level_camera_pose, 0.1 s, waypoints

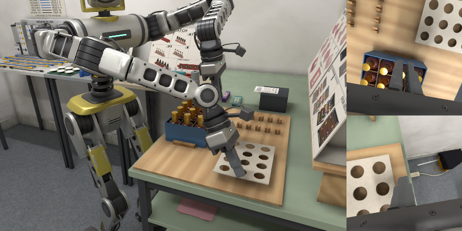R 155 412 547, 40 85 -34, -40 -17 -90, 0. L 138 306 807, 19 98 0, -40 7 -91, 7. Base. Camera 478, -1 42 91, 100 3 0
R539603387540585466460483410000 L535576452519598500460507409007 B500500500

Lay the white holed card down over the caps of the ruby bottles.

L553578444518598504460511409000
